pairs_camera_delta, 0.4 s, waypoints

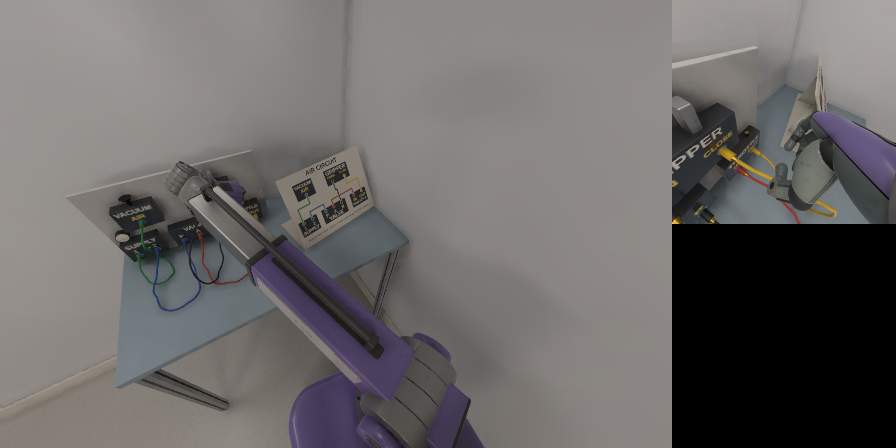R -368 -79 817, -31 43 85, 79 -38 48, 6, tips 17 30 104, 18 66 105, 7 36 87, -9 32 78, -18 32 70. Base. Camera 775, 0 -70 -72

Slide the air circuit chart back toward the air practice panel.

position x=+0 y=+0 z=+0 rotation rx=+0.0 ry=+0.1 rz=+0.0 grip=+14 thumb thumb_x=+1 thumb_y=-13 thumb_z=+12 index index_x=-1 index_y=+16 index_z=+13 middle middle_x=-2 middle_y=+12 middle_z=+17 ring ring_x=-1 ring_y=+6 ring_z=+14 little little_x=-1 little_y=+3 little_z=+9 | base forward=+0 left=+0 turn_left=+0.0
